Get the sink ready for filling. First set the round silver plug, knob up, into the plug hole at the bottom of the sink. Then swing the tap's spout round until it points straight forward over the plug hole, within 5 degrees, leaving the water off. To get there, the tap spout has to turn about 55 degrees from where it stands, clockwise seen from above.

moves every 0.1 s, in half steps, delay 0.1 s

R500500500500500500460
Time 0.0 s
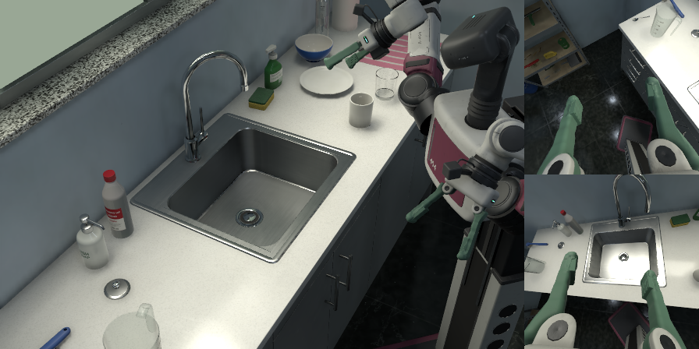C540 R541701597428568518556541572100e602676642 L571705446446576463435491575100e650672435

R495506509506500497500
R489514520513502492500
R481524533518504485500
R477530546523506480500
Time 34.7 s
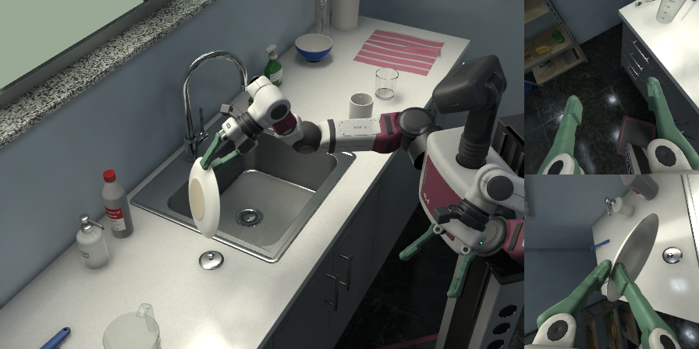C540 R459730533426561471557579522003e521742580 L571729446446576463435491575100e651695436

R502458502e500460500 L502460500e500460500
R502464502e500466500 L502466500e497462496
R502474500e500474502 L502476500e494468491
R502486500 L500488502e497482492
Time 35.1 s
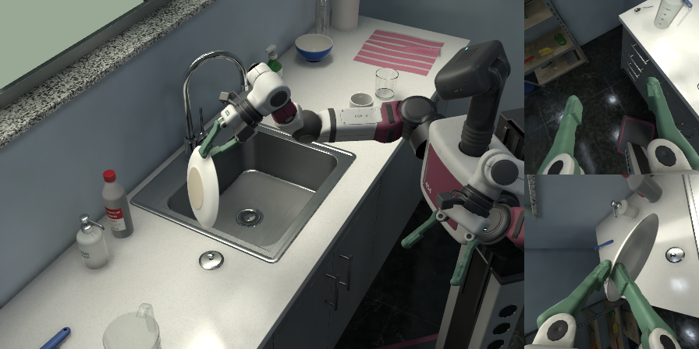C540 R459722533426561471557579522003e521734580 L571721446446576463435491575100e650687435

L500498500
hold
hold
hold
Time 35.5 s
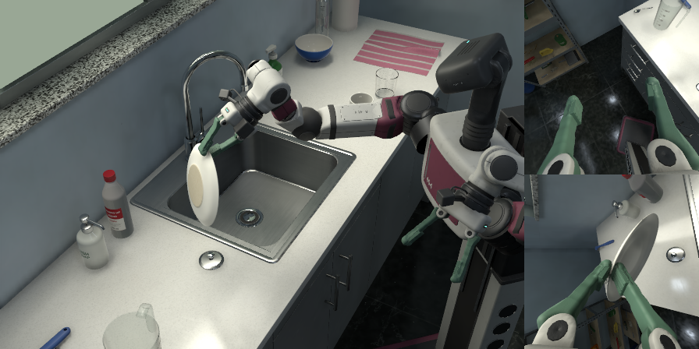C540 R459721533426561471557579522003e521734580 L571720446446576463435491575100e650687435

R504506497501500496500
R503520493503500491500
R502532489506500487500
R502542488507498483500
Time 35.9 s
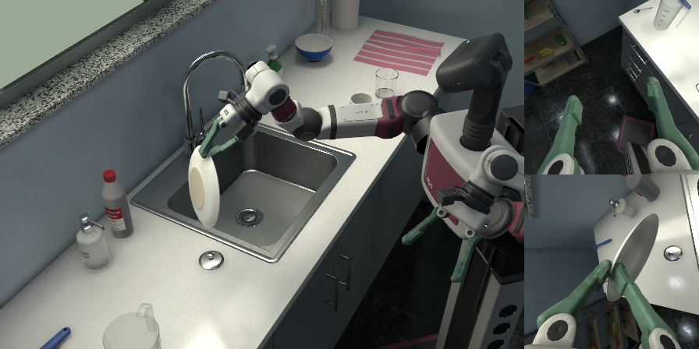C540 R459725532429565473561576524003e521734578 L571720446446576463435491575100e650687435

R504546485507498481500
R504546485507498479500
R506546487509498478500
R506546487509498478500
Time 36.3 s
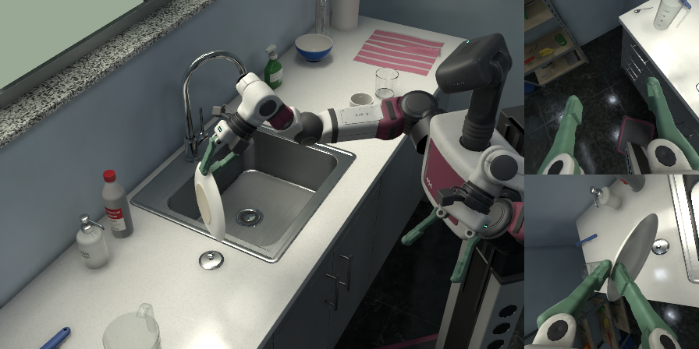C540 R459736529442578476572563529003e521734573 L571720446446576463435491575100e650686435

R504546487507498481500
R502542488507498481500
R502532489508498485500
R503522493507498491500
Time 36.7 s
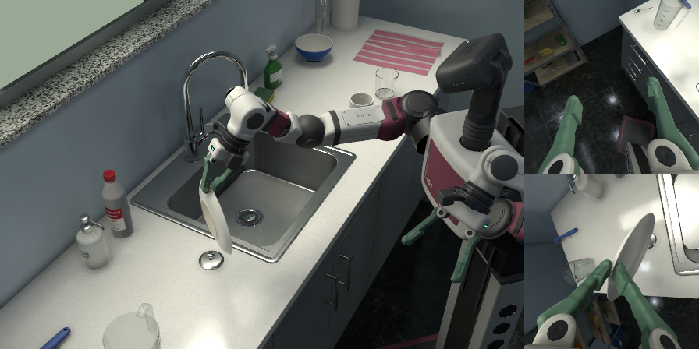C540 R459746526455587481580549534003e522732569 L571720446446576463435491575100e650686435

R504510497506492497500
R504500499508482501500
R502496502513470506500
R502496502517462507500
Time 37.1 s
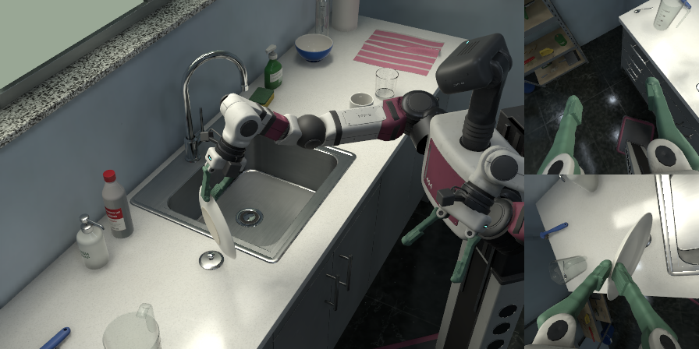C540 R460749525458589482577545546003e522732568 L571720446446576463435491575100e650686435

R502496502522456509500
R502496500522452509500
R502496500522452509500
R502496500524452510500
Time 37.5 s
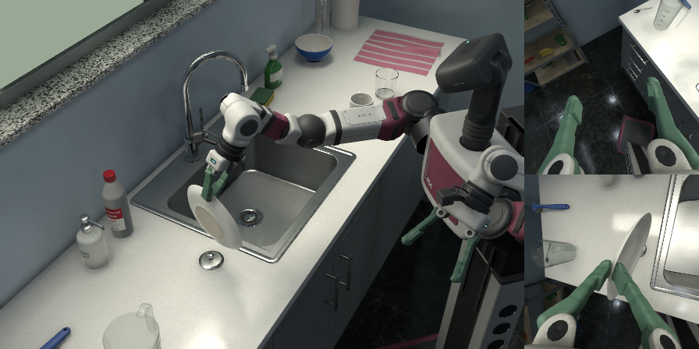C540 R460749526459589482556541572003e522731568 L571720446446576463435491575100e650686435

R502496500524450510500
R502498500524450510500
R502498502524452510500
R502498502524452508500
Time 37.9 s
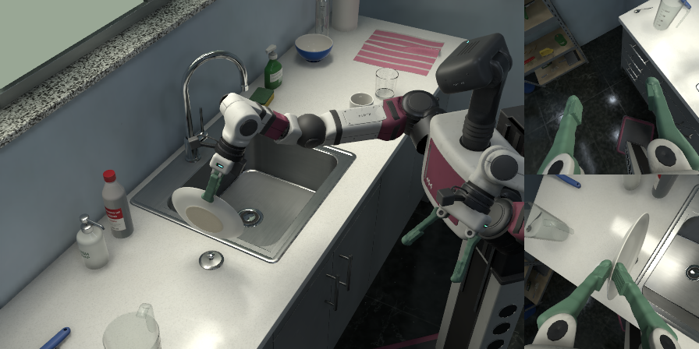C540 R460749526458589482516526595003e522732568 L571720446446576463435491575100e650687435

R502496500524450508500
R502496500524450510500
R502496502524452510500
R502496502524452510500
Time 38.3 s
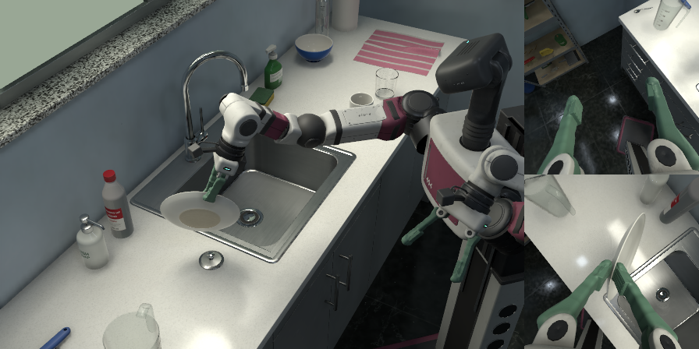C540 R460749526459589483477509597003e522731568 L571720446446576463435491575100e650687435

R502496500522450511500
R502498500522450511500
R502498502524452510500
R502496502524452510500
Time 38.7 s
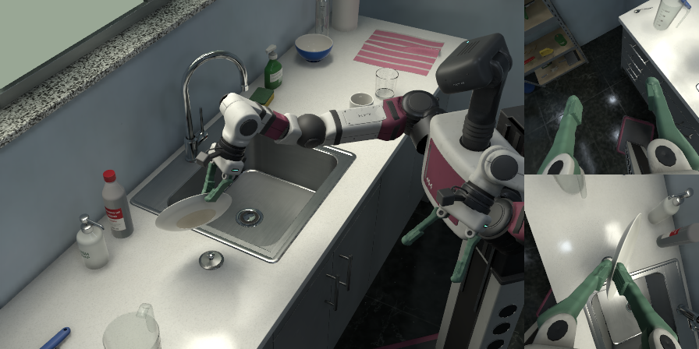C540 R460749526459589482443490581003e522731568 L571720446446576463435491575100e650687435

R502496500524450510500
R502496500524450512500
R502496500524452512500
R500496500524452510500
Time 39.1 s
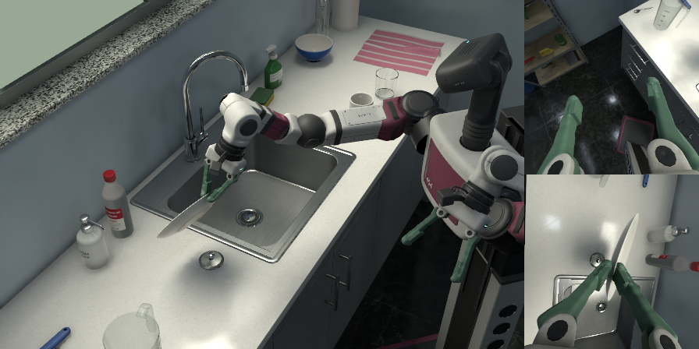C540 R460749526458589482418472550003e522732568 L571720446446576463435491575100e650686435

R500496500524450510500
R502496500524450510500
R502498502524452510500
R502498502522452511500
